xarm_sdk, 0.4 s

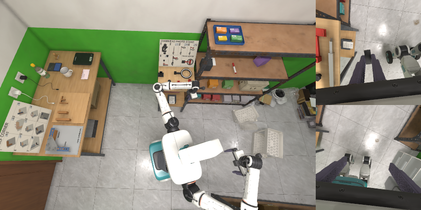R 370 -121 349, 0 0 -100, 0 -100 0, 128. L 304 473 155, 0 0 -100, -1 -100 0, 18. Base. Camera -128 26 1425, 10 33 -94, 97 -24 1
right.set_servo_cartesian([370.2, -121.1, 349.3, 180.0, 0.0, 0.0])
right.set_gripper_position(850)
left.set_servo_cartesian([304.0, 473.5, 154.7, 179.9, -0.1, -0.5])
left.set_gripper_position(118)
base.move(0.0, 0.0, 0.0)

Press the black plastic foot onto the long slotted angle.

right.set_servo_cartesian([370.3, -121.6, 349.2, 180.0, 0.0, 0.0])
left.set_servo_cartesian([304.1, 473.1, 155.0, 179.9, -0.1, -0.5])
left.set_gripper_position(0)
base.move(-119.1, -2.7, 2.4)
